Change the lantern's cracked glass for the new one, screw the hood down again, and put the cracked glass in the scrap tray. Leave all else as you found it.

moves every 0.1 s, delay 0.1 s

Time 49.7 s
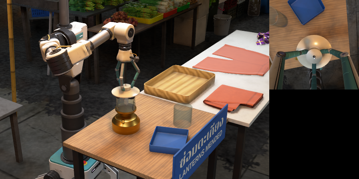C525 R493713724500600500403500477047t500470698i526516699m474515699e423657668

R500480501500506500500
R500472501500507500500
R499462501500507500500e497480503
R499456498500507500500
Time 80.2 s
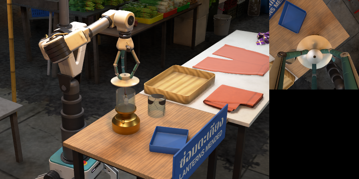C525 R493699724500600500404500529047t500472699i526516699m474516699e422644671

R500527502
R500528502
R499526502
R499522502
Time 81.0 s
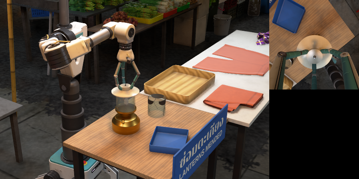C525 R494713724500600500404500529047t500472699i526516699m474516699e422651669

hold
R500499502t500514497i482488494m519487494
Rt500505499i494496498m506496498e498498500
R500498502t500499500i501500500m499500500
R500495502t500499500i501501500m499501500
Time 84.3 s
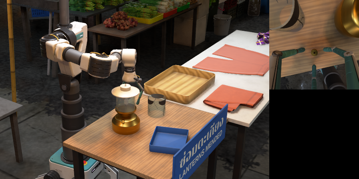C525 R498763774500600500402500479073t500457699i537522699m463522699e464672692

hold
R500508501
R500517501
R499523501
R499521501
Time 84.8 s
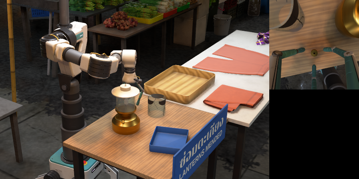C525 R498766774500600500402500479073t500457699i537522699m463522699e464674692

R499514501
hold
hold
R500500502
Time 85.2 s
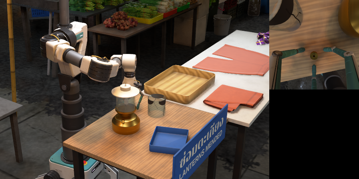C525 R498771774500600500402500479073t500457699i537522699m463522699e464677692

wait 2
Rt500505500i495497500m505497500
Rt500511500i490494500m509494500
Rt500511500i490494500m510494500
Rt500511500i490494500m510494500
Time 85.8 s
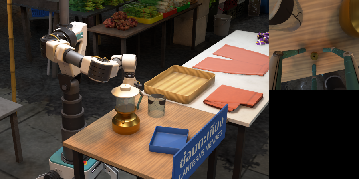C525 R498771774500600500402500479058t500465699i531518699m469518699e465677692

Rt500511500i490494500m510494500
Rt500511500i490494500m510494500
Rt500511500i490494500m510495500
Rt500501500i498499500m502499500
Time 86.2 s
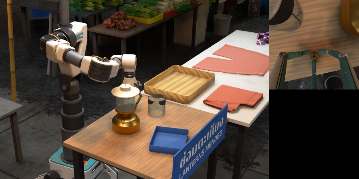C525 R498771774500600500402500479029t500480699i518510699m481510699e465677692

Rt500504499i493496498m506497498
Rt500508497i488493495m512493495
Rt500511496i485492494m514492494
hold
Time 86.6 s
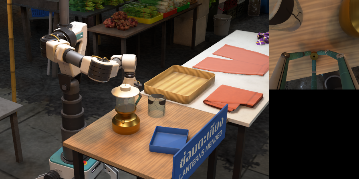C525 R498771774500600500402500479023t500482699i516509699m484509699e465677692

R499495501m513493495
R499487501500498500500
R500473500500497500500t500506499i490494497m510494497
R500459500500496500500
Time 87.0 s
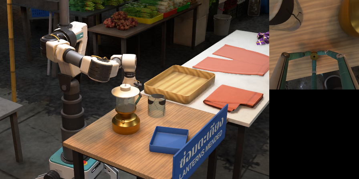C525 R498769774500600500402500478022t500483698i515509699m485509698e464675692

R499445498500496500500e494463494
R499435496500496500500t500508498i489494496e491457493
R499428493500496500500t500510497i487493495m512493496e487454492
R498425490500496500500t500511496i485492494m514492495e482456489
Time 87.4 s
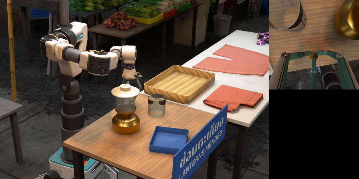C525 R498752773500600500403500474023t500482699i516509699m484509699e462663690

R498425486500496500500t500511496i484492494m515492494e478457487
R497427480500496501500e474459487
R497429474500496501500i485491494
R497432468500496501500
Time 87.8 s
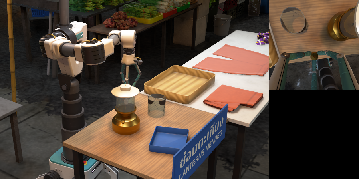C525 R498729768500600500405500470022t500483698i515509699m485509698e455649686

R496436461500496500500
R496441455499496500500
R495449447499496500500e455486477
R495457441499496501500
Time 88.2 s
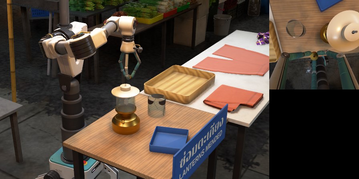C525 R497709755501600501406501466022t500483698i515509699m485509698e442643680

R494468436500496501500
R494480435500496500500
R495494441499496500500
R496506453499496500500e467515483
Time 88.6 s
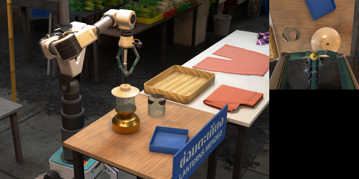C525 R495700735500600501408501462022t500483698i515509699m485509698e428645673

R497510469499496500500
R498508484
hold
hold
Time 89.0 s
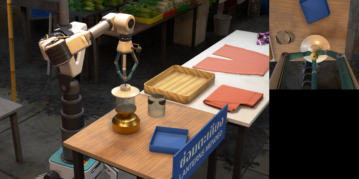C525 R494703725500600501409500458022t500483698i515509699m485509698e422647670

R500499502499500500500
hold
hold
R499502501t500510497i484492494m515491495
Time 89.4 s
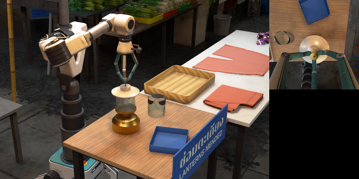C525 R494703724500600500409500458022t500483698i515509699m485509698e423647670

R498505501
R498508501
R498508501
R499507501t500508498i487493495m513493495
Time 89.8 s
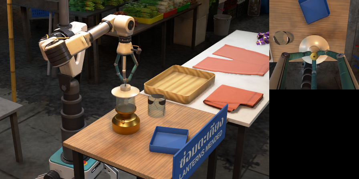C525 R493705724500600500409500458022t500483698i515509699m484509699e422648670

R499506501t500506499i490495497m510494497
R499504501i489495496
hold
Ri490495496m511495496
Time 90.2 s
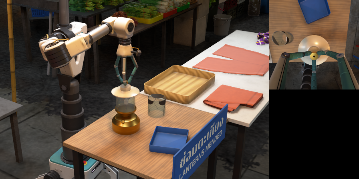C525 R493707724500600500409500458023t500482699i515509699m484509699e422649669

R500499502
hold
hold
R499500502
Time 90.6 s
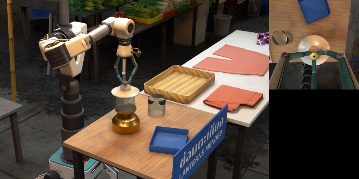C525 R493707724500600500409500458023t500482699i515509699m484509699e422649669

R499502502
R499503501
R500502501500504500500
R499501501500523500500t500508497i489494496
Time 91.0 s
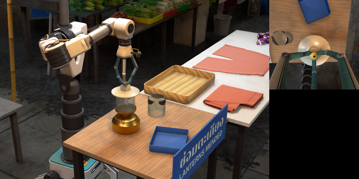C525 R493708724500600500409500459023t500482699i515509698m485509699e422650669

R499500502500546500500e495494500
R499500501500564500500
R499500501500573500500t500509498i486494496m512492496
R499500501500576500500t500510497i484493495m513491495e494490501
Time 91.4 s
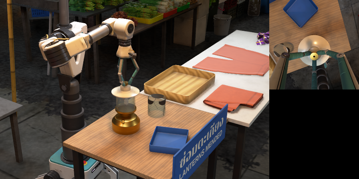C525 R493708724500600500401500514022t500483698i516508698m485509698e421648670

R500500502500576500500t500511497i483493495m514490495
R500500502500577500500
R500500502500577500500e495491501
R499500502500577500500
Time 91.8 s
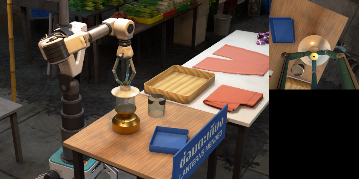C525 R493708724500600500444500583022t500483698i515508699m485509698e420644670

R499499502500577500500
R499500502500577500500e494489502
R500500501500577500500
R500500502500577500500
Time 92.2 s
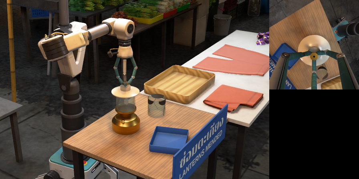C525 R493708724500600500524500597022t500483698i515508699m485509698e419641671

R500499501500577500500e494489502
R500499501500577500500
R500499502500577500500
R499500502500577500500e494489503
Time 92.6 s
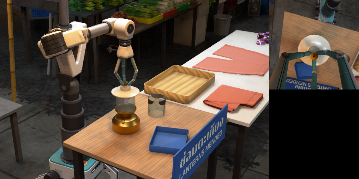C525 R493708724500600500588500548022t500483698i515508699m485509699e418637672

R500499502500577500500
R500499502500577500500e493486504
R499499501500577500500
R499499501500577500500t500507498i489496496m509494496
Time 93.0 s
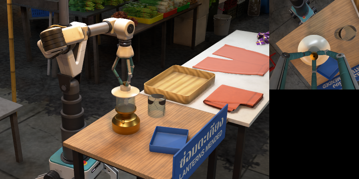C525 R493708724500600500594500467022t500483698i515508699m485509699e417632674

R499499501500577500500e494487505
R500499501500577500500
R500499502499577500500m509493497
R500499502499577500500e495485506
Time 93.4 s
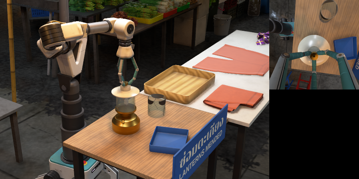C525 R493708724500600500539500408022t500483698i515509699m485509698e416628676

R500499501499573500500
R499499501500554500500
hold
hold
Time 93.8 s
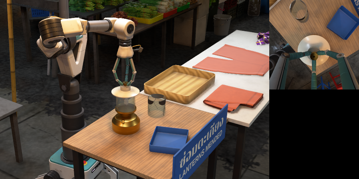C525 R493708724500600500475500403022t500483698i515509699m484509698e416624678

hold
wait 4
Rt500503499i495498498m505497498
R499499501500496500500t500499500i500500501m500500501
R499499502500477500500i501500500m499500500e499505497
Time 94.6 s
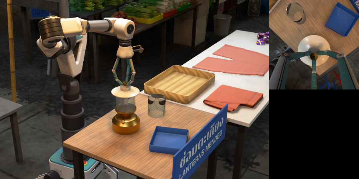C525 R493708724500600500472500404023t500482698i516509699m484509698e415624678

R500499502500455500500t500499500i501501500m498501500
R500499502500437500500t500498500i501501500
R500499501500428499500t500497500i502501500m498502500e501518491
R500499501500425499500i503501500m498502500
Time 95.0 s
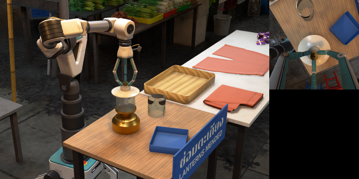C525 R493708724500600500518500402028t500480698i517511699m482510699e416628676

R499499501500424500500t500497500i503502500m497502500e501515493
R499499502500424500500i503501500
R500499501500424500500t500498501m498501501
R500499502500424500500e501515493
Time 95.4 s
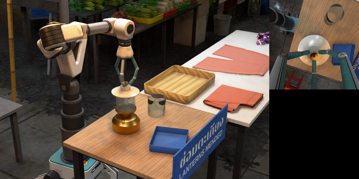C525 R493708724500600500585500447035t500476699i521512699m479512699e417632674

R499499501500424500500
R499498502500423500500t500499500
R500499502500423500500e501513495
R500499501500423500500
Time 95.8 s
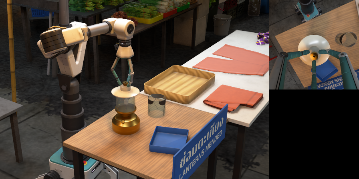C525 R493708724500600500596500526037t500475699i522512699m478512700e418637672

R500499501500424500500
R499498502500424500500e501514495
R499499502500424500500
R499499502500424500500e501513496
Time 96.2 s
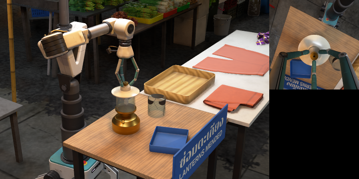C525 R493708724500600500546500589038t500474699i522512699m478512700e419640671

R499499502500424500500
R500499501500424499500e500511497
R500499501500424499500
R500498501500423499500
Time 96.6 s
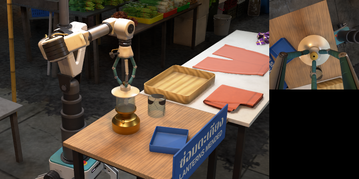C525 R493708724500600500465500594038t500474699i522512699m478512700e420644670

R499499502500423500500e500513496
R500499502500423500500
R499499502500424500500
R499498502500424500500e500511497
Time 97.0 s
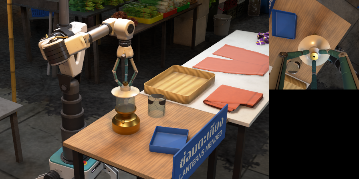C525 R493708724500600500407500537038t500474699i522512699m478512700e421648670

R499499501500428500500
R500499501500447500500
R500499502500469500500
hold
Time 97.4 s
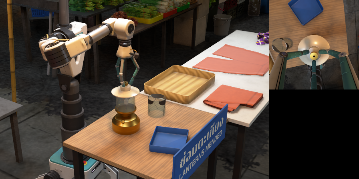C525 R493708724500600500405500468038t500474699i522512699m478512700e422650669

hold
hold
hold
Rt500503500i498499500m503499500
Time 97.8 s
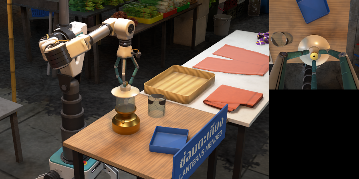C525 R493708724500600500408500461038t500474699i522512699m478512700e422650669

Rt500505500i496498500m505497500
Rm505497500
Rt500505500i496498500m504498500
R499499501500501499500t500502500m503498499
R499499501500505499500t500507498i491495497m510494496
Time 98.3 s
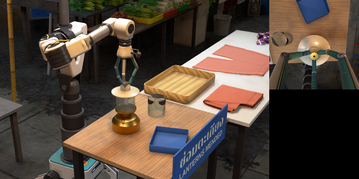C525 R493708724500600500408500461026t500481699i517510699m483510700e422650669

R499499501500524500500t500513495i483490493m518490492
R500499501500546500500t500515495i482490493m519490493e495494500
R500498502499564500500
R500498501499572500500t500510497i486494495m513491495
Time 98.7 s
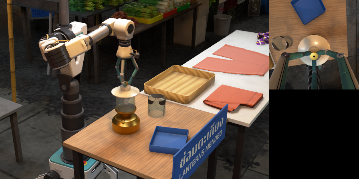C525 R493708724500600501401500489022t500483698i516508698m486509699e421649669

R499498501500575500500t500510497i485493495m514489495e494490501
R499498501500576500500i486494495m513490495
R499498501500577500500e493489501
R499498502500577500500
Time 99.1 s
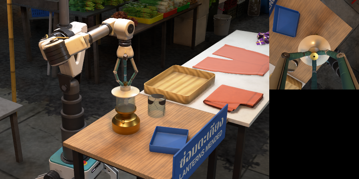C525 R493708724500600500423500564022t500483698i516509698m485509699e420645670

R499498502500577500500e496488503
R499498502500577500500
R499498502500577500500
R499498502500577500500e494489502
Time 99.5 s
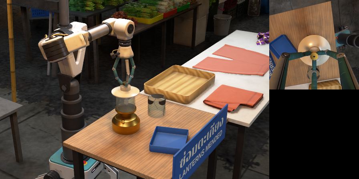C525 R493708724500600500496500600022t500483698i516509698m485509699e419642671

R499498502500577500500
R499498502500577500500e494487503
R499498502500577500500
R500498502500577500500
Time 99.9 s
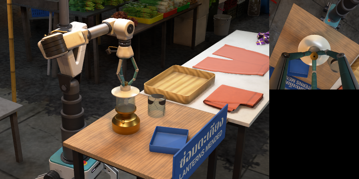C525 R493708724500600500572500570022t500483698i516509698m485509699e418638672

R500498502500577500500e495489503
R500498502500577500500
R500498502500577500500e494486504
R500498502500577500500
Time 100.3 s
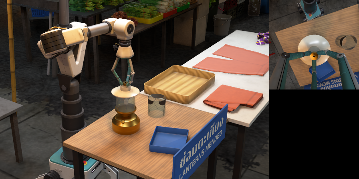C525 R493708724500600500600500494022t500482698i516509698m485509699e418634673

R500498502500577500500e494485505
R500498501500577500500
R500498501500577500500t500512496i483493494m516488493
R500498501500577500500t500510497i486494495m513489495e494486506
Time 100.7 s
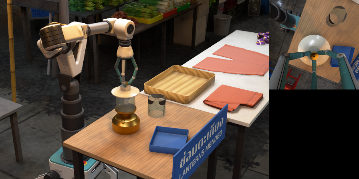C525 R493708724500600500562500422022t500482698i516509698m485509699e417629675

R500498502500577500500
R499498502500573500500m514490495
R499498502499554500500
hold
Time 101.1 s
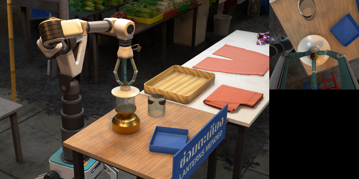C525 R493708724500600501486500401022t500482698i515509698m484508699e416624678

R499498502499513500500
hold
hold
hold
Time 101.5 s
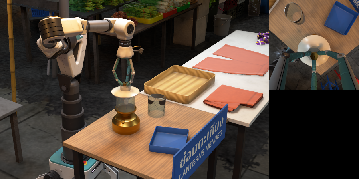C525 R493708724500600500468500405022t500482698i515509698m485508699e416624678

R500498501t500507498i490495497m511493496
R500498501500496500500t500503499i496498499m504498499
R500498501500478500500t500499500i501500500m499500500e498505496
R500499501500457500500t500499500i501501500m499500500
R499499501500441500500t500498500i502501500m499501500
